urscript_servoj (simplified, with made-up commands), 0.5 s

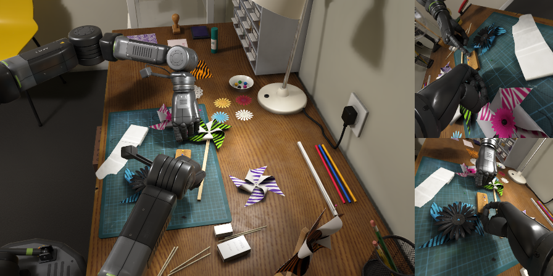R joints 104 41 -77 99 -84 61 -171, 563 -57 771, -20 17 -97, 62 79 2, 0, tips 33 78 94, 29 110 122, 5 40 64, -10 37 59, -22 38 55. L joints 111 37 -88 73 123 -76 -66, 609 140 749, 0 0 -100, 16 99 0, 0, tips 18 -39 106, 19 -53 107, 6 -44 65, -10 -41 58, -21 -41 53. Torso joints 78. Camera 520 -628 1454, 16 72 -68, 98 -22 0
right: servoj([1.8220, 0.7109, -1.3377, 1.7320, -1.4605, 1.0579, -2.9847])
right: rq_move(255)
right: set_thumb([0.033, 0.078, 0.094])
right: set_index([0.029, 0.110, 0.122])
right: set_middle([0.005, 0.040, 0.064])
right: set_ring([-0.010, 0.037, 0.059])
right: set_little([-0.022, 0.038, 0.055])
left: servoj([1.9388, 0.6446, -1.5276, 1.2807, 2.1455, -1.3295, -1.1496])
left: rq_move(255)
left: set_thumb([0.018, -0.039, 0.106])
left: set_index([0.019, -0.053, 0.107])
left: set_middle([0.006, -0.044, 0.065])
left: set_ring([-0.010, -0.041, 0.058])
left: set_little([-0.021, -0.041, 0.053])
set_torso([0.078])

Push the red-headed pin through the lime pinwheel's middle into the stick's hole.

right: servoj([1.8244, 0.7060, -1.3442, 1.7288, -1.4631, 1.0683, -2.9805])
right: set_index([0.028, 0.106, 0.123])
right: set_middle([0.006, 0.041, 0.064])
right: set_ring([-0.010, 0.038, 0.059])
right: set_little([-0.022, 0.038, 0.054])
left: servoj([1.9636, 0.6465, -1.5116, 1.2855, 2.1495, -1.3565, -1.1268])
left: set_thumb([0.018, -0.042, 0.104])
left: set_index([0.020, -0.049, 0.106])
